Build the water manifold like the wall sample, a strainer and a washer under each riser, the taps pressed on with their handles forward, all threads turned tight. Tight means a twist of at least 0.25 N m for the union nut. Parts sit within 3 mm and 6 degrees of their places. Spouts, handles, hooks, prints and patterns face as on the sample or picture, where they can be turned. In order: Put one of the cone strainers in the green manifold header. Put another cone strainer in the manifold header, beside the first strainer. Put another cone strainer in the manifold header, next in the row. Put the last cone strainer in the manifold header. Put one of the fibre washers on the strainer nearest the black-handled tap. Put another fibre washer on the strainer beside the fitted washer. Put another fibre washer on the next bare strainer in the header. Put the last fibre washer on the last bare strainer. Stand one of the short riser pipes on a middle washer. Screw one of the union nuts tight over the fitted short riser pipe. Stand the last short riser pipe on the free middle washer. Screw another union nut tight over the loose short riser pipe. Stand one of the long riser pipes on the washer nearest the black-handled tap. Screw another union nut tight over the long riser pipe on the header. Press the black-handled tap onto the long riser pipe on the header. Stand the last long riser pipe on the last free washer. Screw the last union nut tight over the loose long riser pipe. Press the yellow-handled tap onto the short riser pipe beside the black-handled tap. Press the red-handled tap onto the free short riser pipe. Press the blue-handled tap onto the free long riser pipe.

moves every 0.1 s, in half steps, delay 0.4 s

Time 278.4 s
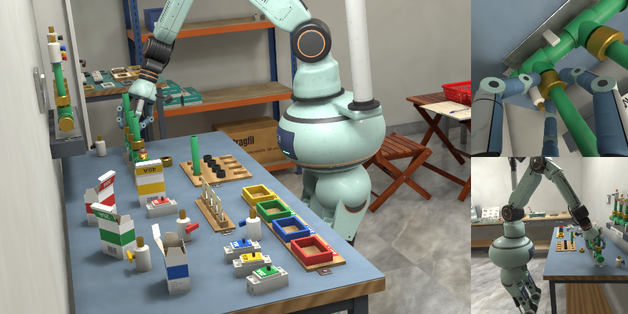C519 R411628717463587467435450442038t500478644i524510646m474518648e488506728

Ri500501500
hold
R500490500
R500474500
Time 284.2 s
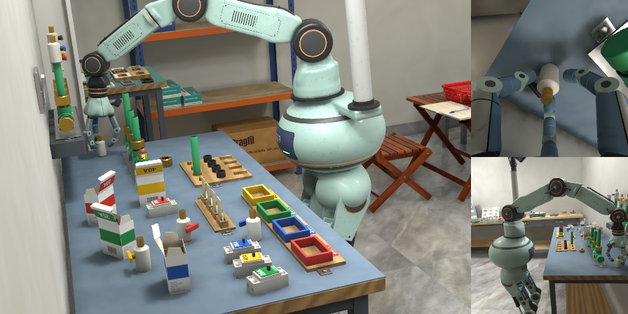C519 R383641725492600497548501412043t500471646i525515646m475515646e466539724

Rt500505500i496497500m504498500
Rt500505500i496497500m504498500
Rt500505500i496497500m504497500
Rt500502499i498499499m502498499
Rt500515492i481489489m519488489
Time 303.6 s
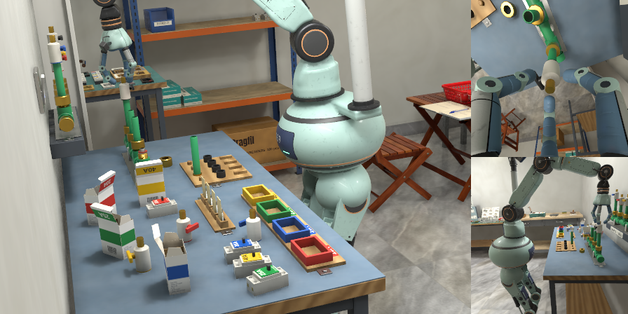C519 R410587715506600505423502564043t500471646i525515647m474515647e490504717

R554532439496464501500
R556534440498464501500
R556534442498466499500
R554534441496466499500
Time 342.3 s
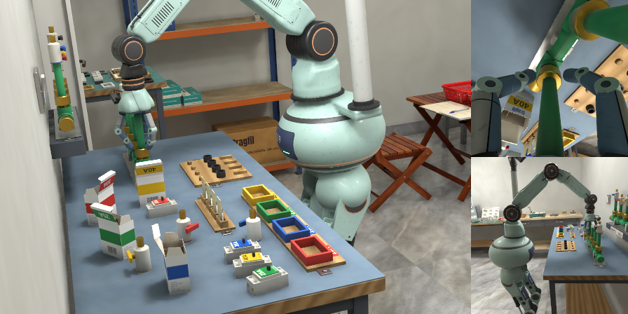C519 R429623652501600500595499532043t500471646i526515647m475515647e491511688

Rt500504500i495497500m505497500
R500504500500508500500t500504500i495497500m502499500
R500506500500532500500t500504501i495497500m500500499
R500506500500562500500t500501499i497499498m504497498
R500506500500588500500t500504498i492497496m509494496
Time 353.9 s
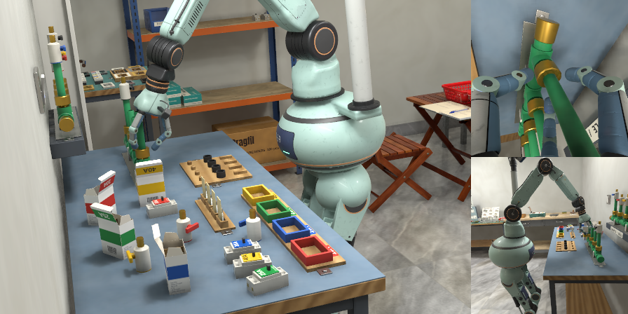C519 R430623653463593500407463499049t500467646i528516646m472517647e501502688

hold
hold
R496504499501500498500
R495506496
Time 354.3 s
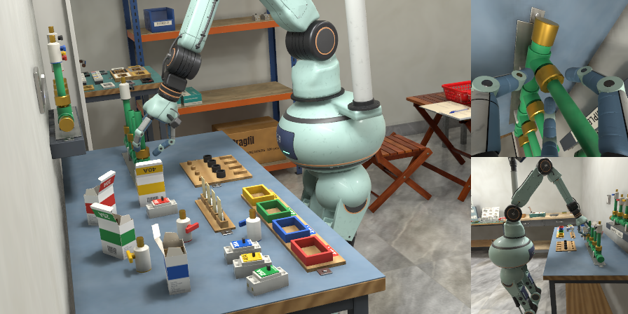C519 R431625652449586499414449498049t500467646i528516646m472517647e503502686

R497508497499500498500
R498508499
hold
hold
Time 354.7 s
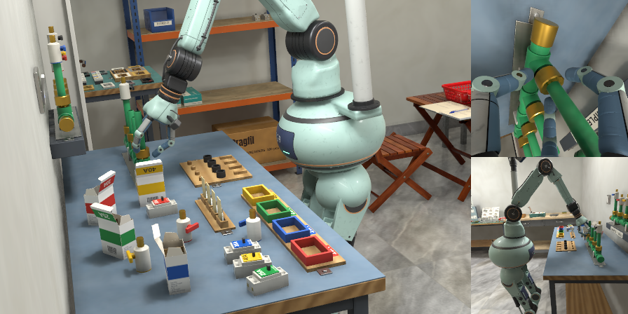C519 R431626652449586499414449498049t500467646i528516646m472517647e503502686

R500500500
hold
Rt500505500i496498500m504497500
hold
Rt500505500i496498500m505497500
R500500500502502501500t500505500i496498500m505497500
Rt500499500i496498500m501500500
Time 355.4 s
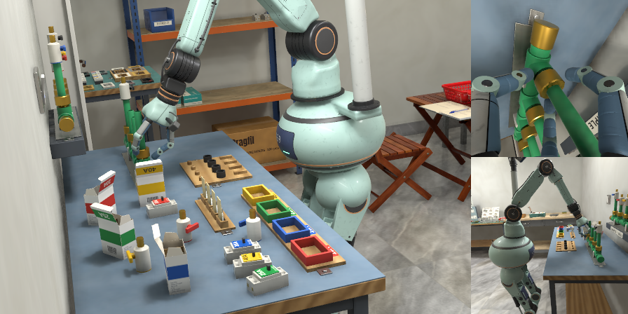C519 R430627652449586498414449498049t500467646i528516646m472517647e502503685

R501500498500506500500t500501500i499500500m502499499
R501500498500510500500t500513495i485492493m517490492
R499500498500516500500t500523490i475485486m528483484
R499500498500524500500t500523489i473485484m529482482
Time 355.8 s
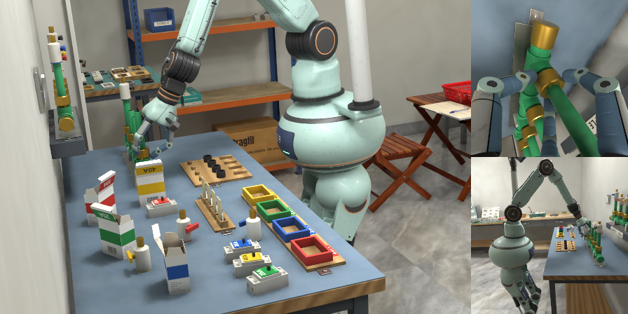C519 R430627652449586499414449498039t500473647i524514646m476514647e502504685

R499500496500530500500t500524488i470484481m532481479
R497498495500530500500t500526486i465484477m534483477
R498498493499530502500t500528485i461483474m536481474
R496498493499530502500t500527485i460484473
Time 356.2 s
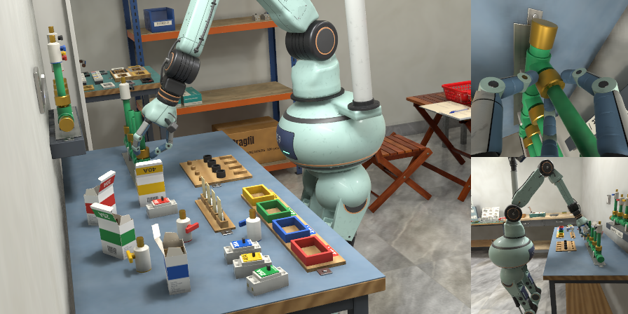C519 R430627652449586503414449505035t500475646i523512646m477513647e502504684

R495498494499522502500m536481473
R495498494499514502500t500526486
R495498496499512502500
R495498496499512502500i460486474m537480472
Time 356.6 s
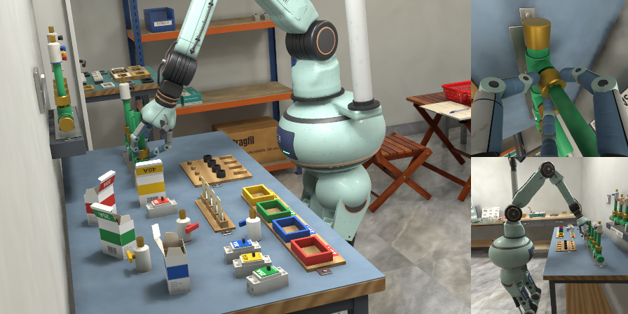C519 R431628652452587514417450523033t500477645i524510646m479511646e501507680

R496500499501512502500
R496500499501512502500
R494498498501520502500t500523488i461489474m538478471
R492498498501526502500
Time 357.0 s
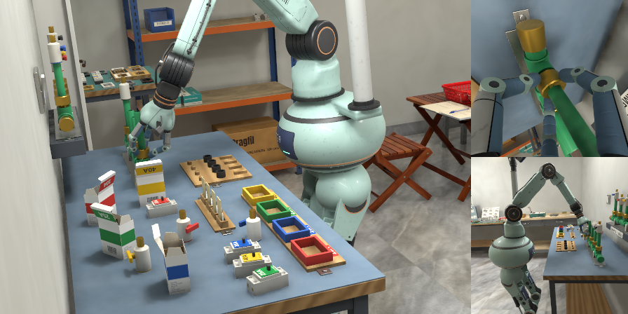C519 R431627651454587519420450533032t500479644i523509645m478513647e501508678

R492500498501530502500t500522489i460491475m537476470
R492500498501530502500
R494498500501522502500t500521490i460494476m537474469
R494500500501516502500
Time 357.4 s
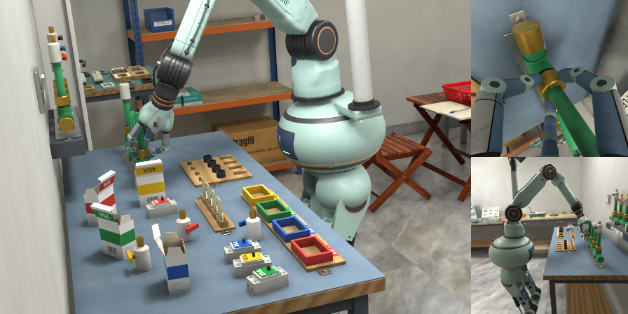C519 R431627651456587524424450542031t500480643i523508645m478515647e500510677

R494500500502514501500i459496476m537472468
R493498502502514501500
R493500502501512502500t500520491i459497476
R495500503501512502500
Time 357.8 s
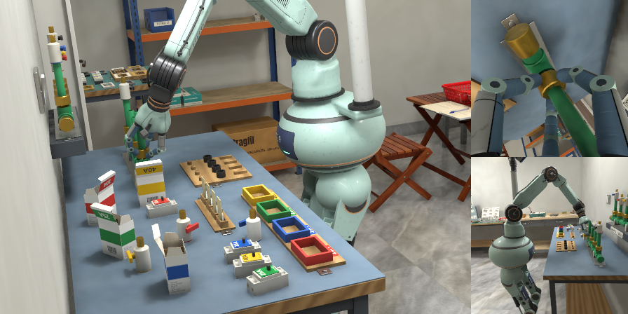C519 R431627650461587532433450555031t500480643i522506644m478517648e499513674

Rt500519491i459498476m537471468
R498500499500498500500
Ri458500476m536470467
R499500502
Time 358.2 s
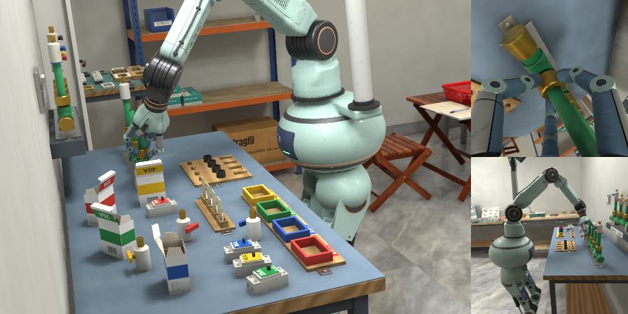C519 R430627650464587534437451560031t500480643i522506644m478516648e498514673

hold
Rt500517492i458500476
Rt500512495i467497483m530478479
Rt500504499i491498497m510493496
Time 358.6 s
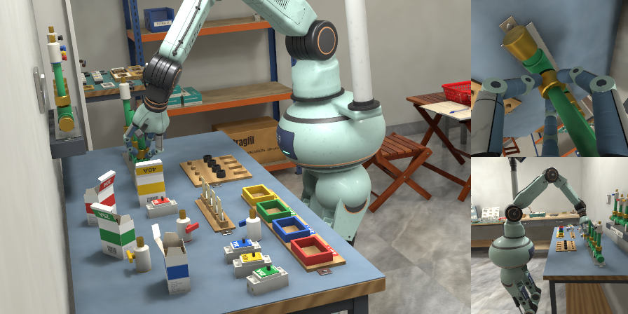C519 R430627650465587534436452560031t500481643i522507644m477516648e498514674

Rt500499500i501501500m499501500
Rt500497500i502502500m497502500
Rt500495500i503504500m495502499
Rt500491502i504507502m495501499
Rt500489502i505508502m498499499
Rt500494502i502505501
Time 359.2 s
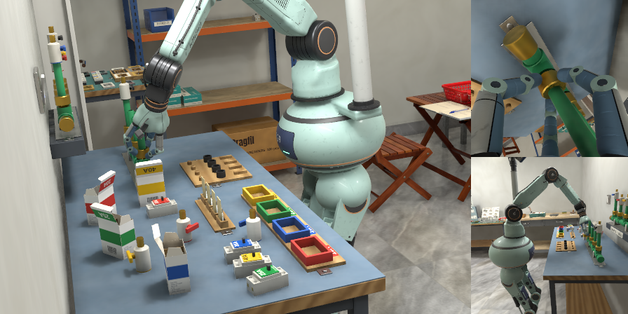C519 R431627650465587534437451560034t500480644i524507645m476517648e498514674

hold
hold
R498496499
R500486500
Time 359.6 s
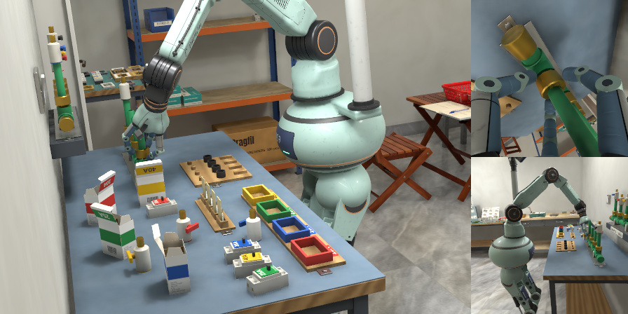C519 R430628650465587535438451561048t500470645i528514646m471518647e498514673

R500470500499500498500
R498446499490500491500
R498430501482500482500
R496428505478500476500
R496428505477500474500
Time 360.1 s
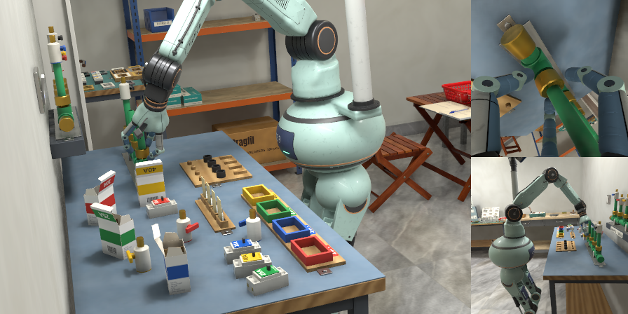C519 R430626650465587535438451561049t500468646i528516646m471517647e498514674

R497430503477500474500
R497430503477500474500
R497428503476500476500
R497430503479500479500
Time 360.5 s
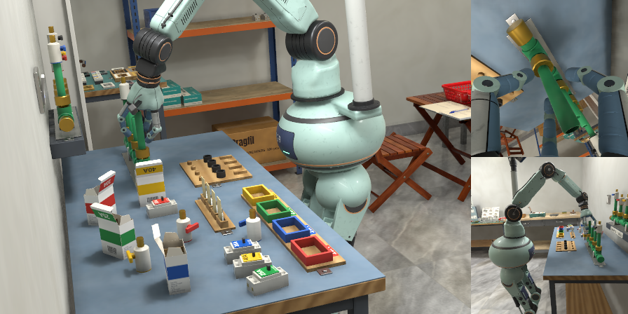C519 R430613650475594524433465565049t500468646i528516646m471517647e501506682

R498446501488502486500
R498466499
R500484500501500498500
hold
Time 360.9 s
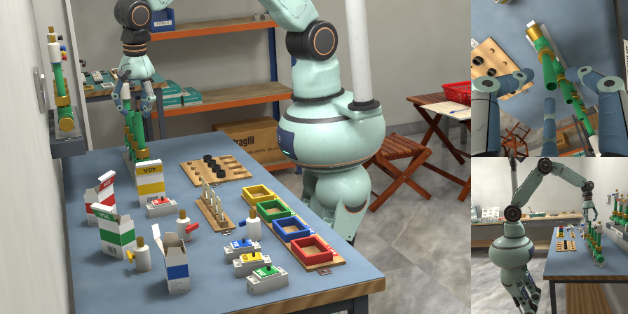C519 R430597650494600506428491569049t500468646i528516646m471517647e501501690

hold
hold
B500501500
B500504500
